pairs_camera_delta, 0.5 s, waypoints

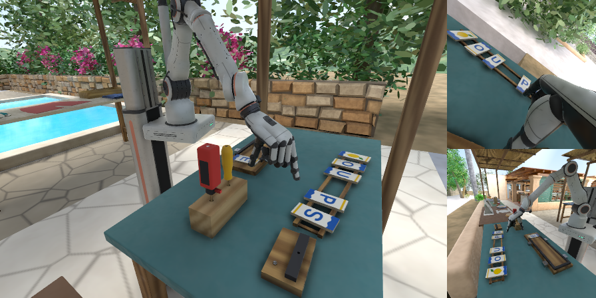R 165 65 716, 3 92 38, 79 21 -57, 98, tips 21 -16 175, 22 145 177, 9 61 105, -14 57 93, -31 55 84. Base. Camera 419, -4 -92 -39

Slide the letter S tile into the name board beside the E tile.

position x=+87 y=+66 z=-144 rotation rx=+0.9 ry=+5.1 rz=+1.0 grip=-1 thumb thumb_x=+0 thumb_y=+0 thumb_z=+0 index index_x=+0 index_y=+3 index_z=-1 middle middle_x=+0 middle_y=+0 middle_z=+0 ring ring_x=+0 ring_y=+0 ring_z=+0 little little_x=+0 little_y=+0 little_z=+0 | base forward=+0 left=+0 turn_left=+0.0
